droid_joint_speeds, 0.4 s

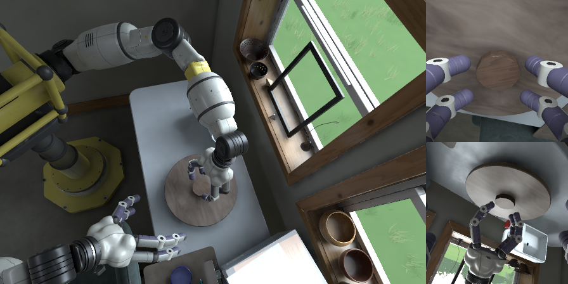R joints 107 20 -85 79 -68 62 50, 819 101 256, 19 64 -75, -96 -5 -28, 202, tips 29 -117 235, 29 116 235, -29 116 235, -29 -116 235. L joints -58 146 53 69 -45 80 7, 835 365 99, -7 -26 -96, 96 -26 0, 80, tips 30 54 235, 29 -52 234, -29 -51 234, -29 51 234. Torso joints 394. Camera 968 120 1177, -20 36 -91, 76 65 9

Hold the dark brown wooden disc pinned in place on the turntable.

[0.00, 0.00, 0.00, 0.00, 0.00, 0.00, 0.00, 0.00, 0.000, 0.000, 0.000, 0.000, 0.000, 0.000, 0.000, 0.000, 0.000, 0.000, 0.000, 0.000, 0.08, -0.02, 0.00, -0.01, 0.02, 0.09, 0.00, 0.56, 0.000, 0.000, 0.000, 0.000, 0.000, 0.000, 0.000, 0.000, 0.000, 0.000, 0.000, 0.000, 0.000]
